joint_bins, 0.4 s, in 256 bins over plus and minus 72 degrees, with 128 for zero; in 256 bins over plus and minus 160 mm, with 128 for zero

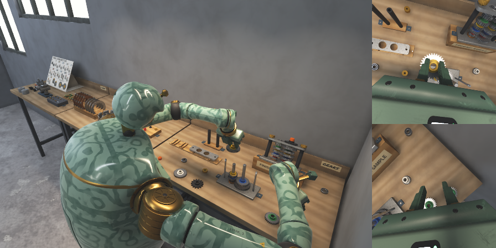R joints 83 53 -76 104 83 -93 -93, 593 -293 958, 50 -7 -86, -14 -99 0, 41. L joints 95 13 -78 92 106 -133 -38, 566 50 1035, 46 18 -87, 36 -93 -1, 22. Torso joints 297. Base. Camera -52 -618 1648, 42 76 -49, 87 -49 -2

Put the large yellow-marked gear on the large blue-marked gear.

128 128 128 128 128 128 128 94 129 104 126 107 126 128 132 2 127 128 128 128
